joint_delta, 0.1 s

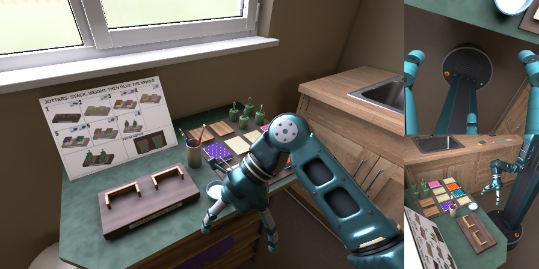R joints -1 -8 119 40 -99 112, 338 74 114, 0 0 -100, -18 -98 0, 148, tips 0 -84 153, 73 42 153, -73 42 153. Torso joints 792. Base. Camera 130 252 551, 75 -31 -59, -40 -92 -2

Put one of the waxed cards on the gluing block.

R500500500500501500500i500500500 B500500443
